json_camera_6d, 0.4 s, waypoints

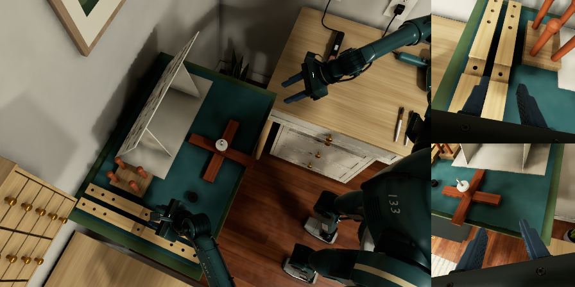R 226 -162 1058, -70 30 65, -5 -93 37, 48. L -182 222 1033, -64 3 77, 39 -85 35, 41. Base. Camera 1117, -2 -37 -93
{"right": {"position": [0.226, -0.162, 1.058], "rotation": [-0.713, -0.221, -0.665, -0.055, -0.928, 0.368], "gripper": 0.048}, "left": {"position": [-0.182, 0.222, 1.033], "rotation": [-0.665, -0.522, -0.535, 0.386, -0.853, 0.352], "gripper": 0.041}, "base": [0.000, 0.000, 0.000]}

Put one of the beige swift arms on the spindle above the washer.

{"right": {"position": [0.226, -0.162, 1.058], "rotation": [-0.713, -0.221, -0.665, -0.055, -0.928, 0.368], "gripper": 0.048}, "left": {"position": [-0.190, 0.240, 1.077], "rotation": [-0.659, -0.531, -0.532, 0.399, -0.847, 0.352], "gripper": 0.041}, "base": [0.000, 0.000, 0.000]}
